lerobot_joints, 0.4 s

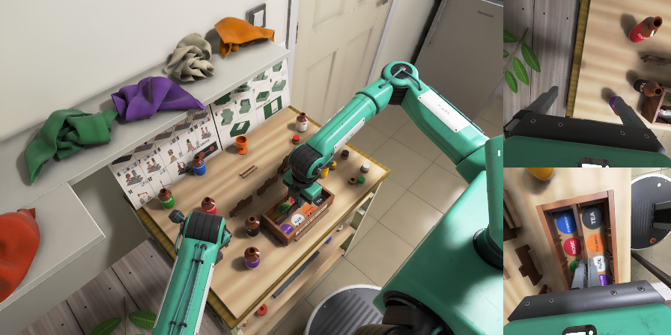R joints 97 19 -102 109 -87 79 -1, 478 5 78, 0 0 -100, -100 -1 0, 4. L joints 109 70 -105 123 89 -83 52, 502 343 151, 17 0 -98, 0 -100 0, 110. Torso joints 554. Base. Camera 163 466 953, 47 -40 -79, -68 -74 -3
{"right_j1.pos": 97.1, "right_j2.pos": 18.6, "right_j3.pos": -101.8, "right_j4.pos": 109.4, "right_j5.pos": -86.9, "right_j6.pos": 78.9, "right_j7.pos": -0.5, "right_grip.pos": 4, "left_j1.pos": 109.0, "left_j2.pos": 70.2, "left_j3.pos": -104.6, "left_j4.pos": 122.8, "left_j5.pos": 89.1, "left_j6.pos": -83.2, "left_j7.pos": 52.3, "left_grip.pos": 100, "t1.pos": 554.3, "forward.pos": 0.0, "left.pos": 0.0, "turn_left.pos": 0.0}

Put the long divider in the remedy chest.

{"right_j1.pos": 95.7, "right_j2.pos": 18.4, "right_j3.pos": -102.8, "right_j4.pos": 109.1, "right_j5.pos": -88.7, "right_j6.pos": 77.9, "right_j7.pos": -0.3, "right_grip.pos": 0, "left_j1.pos": 109.0, "left_j2.pos": 70.2, "left_j3.pos": -104.6, "left_j4.pos": 122.8, "left_j5.pos": 89.1, "left_j6.pos": -83.2, "left_j7.pos": 52.3, "left_grip.pos": 100, "t1.pos": 554.3, "forward.pos": 0.0, "left.pos": 0.0, "turn_left.pos": 0.0}
